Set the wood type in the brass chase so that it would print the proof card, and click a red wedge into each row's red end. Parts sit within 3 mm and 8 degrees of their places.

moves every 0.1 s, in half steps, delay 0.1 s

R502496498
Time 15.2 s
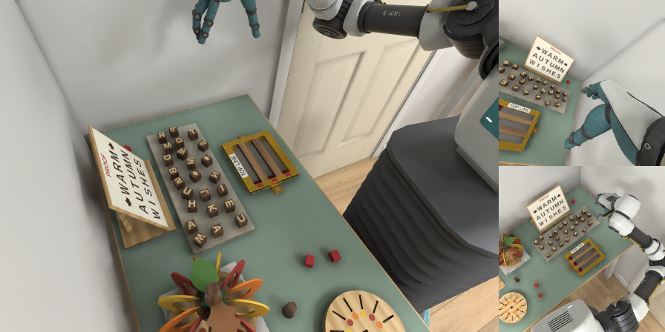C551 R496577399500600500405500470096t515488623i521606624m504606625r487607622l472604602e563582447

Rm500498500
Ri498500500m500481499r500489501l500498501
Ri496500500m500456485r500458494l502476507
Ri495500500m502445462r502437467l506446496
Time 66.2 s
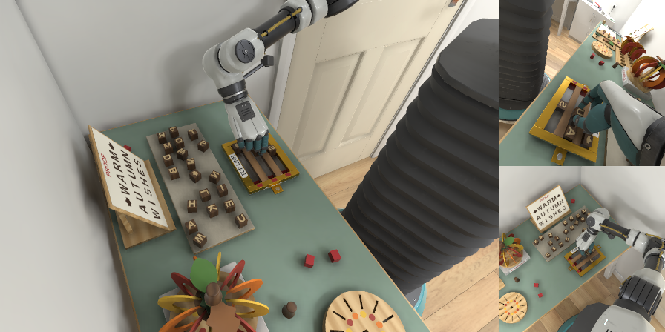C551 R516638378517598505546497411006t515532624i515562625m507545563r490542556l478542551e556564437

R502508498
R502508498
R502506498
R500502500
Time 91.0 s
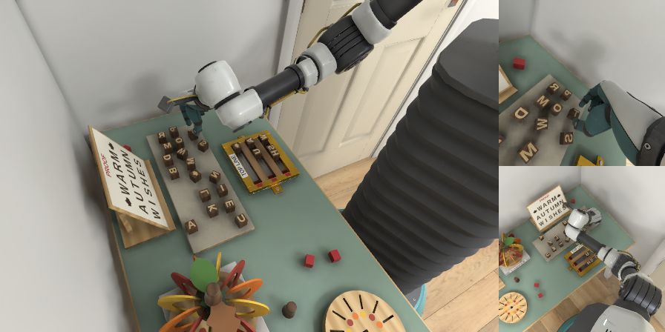C551 R474636391500600500444500583015t515526624i516568625m506543574r490540566l479539560e561582407

R502508500
R502502500
hold
hold
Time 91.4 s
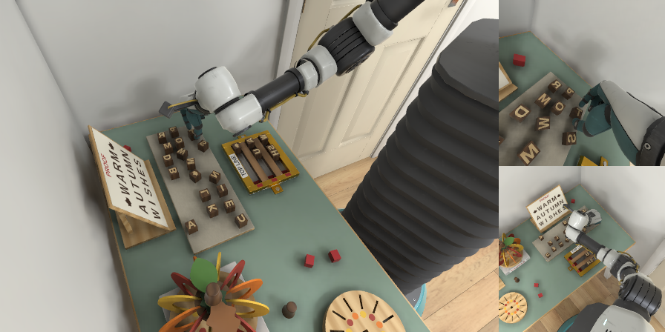C551 R474639391500600500444500583015t515526624i516568625m506543574r490540566l479539560e561582405

R502498500t500504500i500495500
hold
Rt500504500i500495500
Rt500504500i500495500
Ri500495500
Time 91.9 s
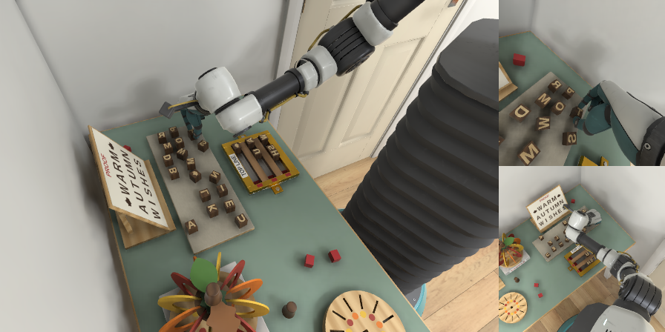C551 R474639391500600500444500583009t515530624i516564626m506544574r490540566l479539560e561582405

Rt500501500i500498499
Rt501505499i501494498m500500499r500500499l500500499
R502492500t501510497i502490497m500500497r500500497l501500497
R502480500t501512496i502489496
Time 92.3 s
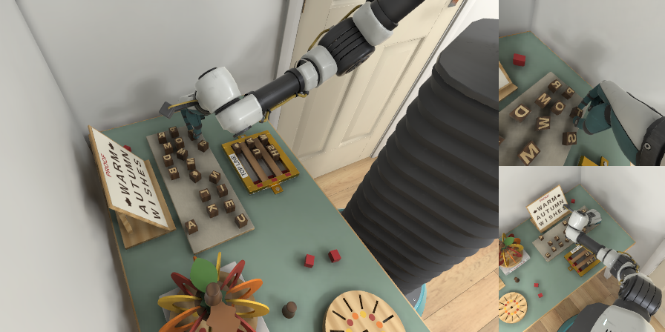C551 R474639391500600500444500583008t515530625i516562625m506544574r490540566l479539560e561582405

R502466500t501513496i502488496m500500497r500500497l501501497
R502456500i501488496m500500497r500500497l501501497
R509460494498492500500m500500497
R524470489500478500500m500500497r500500497l500500498
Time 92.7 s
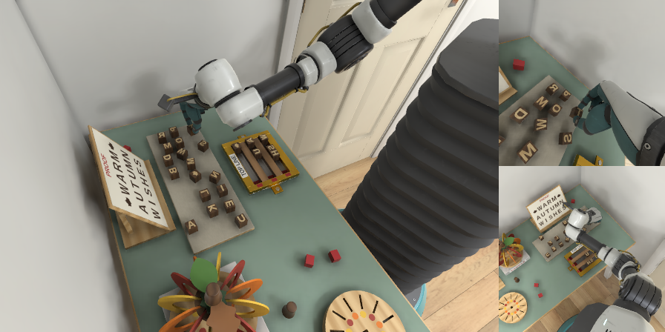C551 R474634391500600500444500583006t515531624i516561625m507544570r490540562l479540556e561581408

R545482482500460500500m500500497r500500497l500500498
R562490475500444500500
R572496471500436500500m500500497r499501497l500501498
R576496470500434498500
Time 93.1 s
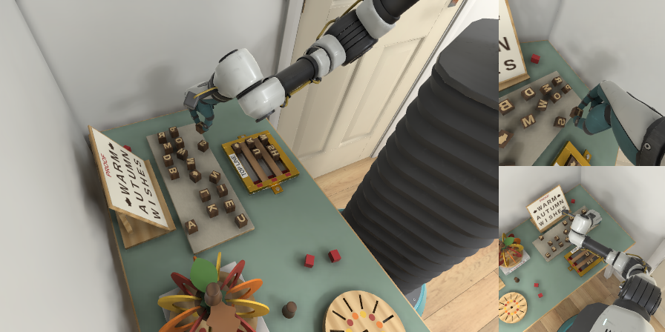C551 R482630388500600500424500565007t515531624i515561625m507544566r491540559l479540553e568582418

R573498469500434498500
R571498469500434500500m500501498r500501499l500501499
R573498469500432500500
R571498469500432500500
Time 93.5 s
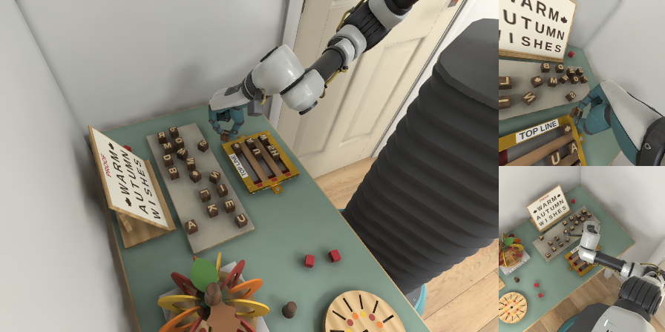C551 R497630382500600501403500522007t515531624i515561625m507544564r490541557l478541552e580581432

R571500469500432498500r500502499
R571502469498434498500
R562508473498444498500
R545516479500458500500
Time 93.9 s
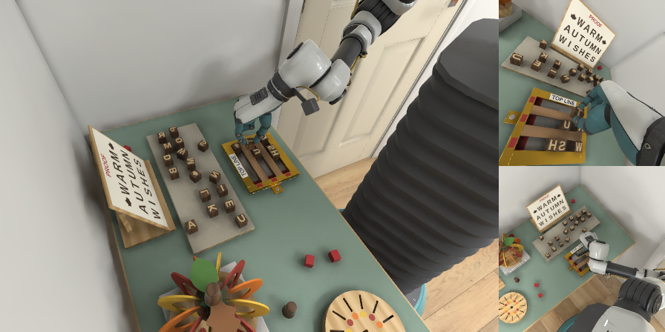C551 R513630376500600501403500474007t515531624i515561625m507545563r490543556l478542551e588576444

R525518485500474500500
R511514492
hold
R500502498
